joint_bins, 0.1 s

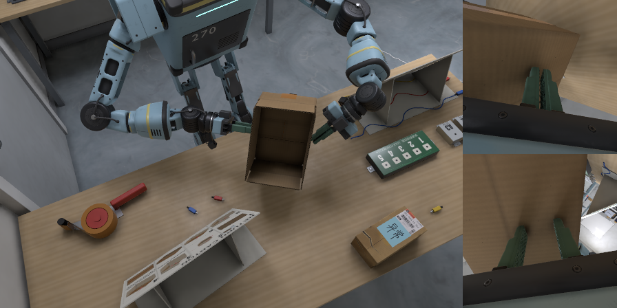R joints 49 50 -65 122 -53 -17 56, 461 -70 958, 67 74 0, -54 49 -68, 39. L joints 98 28 -85 59 132 -68 -37, 599 82 959, -12 -78 -62, 78 31 -54, 4. Torso joints 456. Base. Camera 1064 -429 1958, -47 22 -85, 49 87 -5

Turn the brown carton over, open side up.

133 129 121 127 121 124 109 90 127 128 128 128 128 128 127 19 128 128 128 128
